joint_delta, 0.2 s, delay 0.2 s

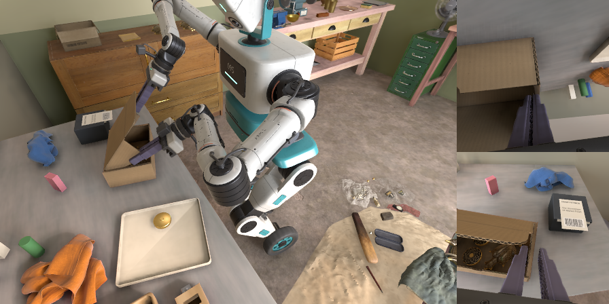R joints 131 37 -116 134 -108 75 104, 461 -149 910, 64 -6 -76, -10 -100 0, 20. L joints 81 31 -99 131 12 -92 98, 512 62 845, 89 -10 -45, 10 99 -2, 2. Torso joints 219. Base. Camera 444 688 1374, -28 -68 -67, -92 39 -1

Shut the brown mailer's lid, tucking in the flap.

R560617493496606462190500 L499502500501498501502498 B500500500
